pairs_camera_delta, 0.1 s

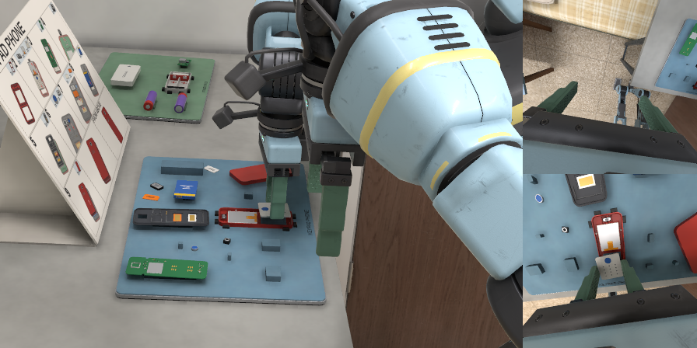R 21 44 1315, -6 89 45, -12 -45 88, 40. L 58 33 820, -6 89 45, -2 -45 89, 110. Base. Camera 1467, 6 -89 -45

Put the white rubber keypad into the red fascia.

R: position x=+0 y=+2 z=+7 rotation rx=+0.3 ry=+3.9 rz=+2.0 grip=-2 | L: position x=+0 y=-1 z=+0 | base forward=+0 left=+0 turn_left=+0.0
